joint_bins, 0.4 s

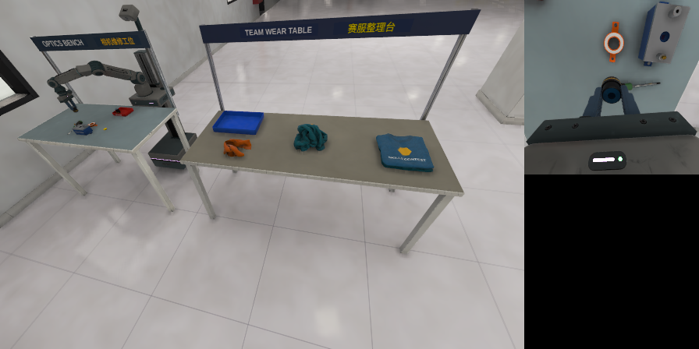R joints 2 55 -62 72 48 80 19, 573 -334 1027, 0 1 -100, 98 18 0, 31. Torso joints 536. Base. Camera 1882 1817 1812, -67 -24 -70, -25 96 -9

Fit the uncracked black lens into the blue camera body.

124 149 146 79 129 136 147 62 128 128 128 128
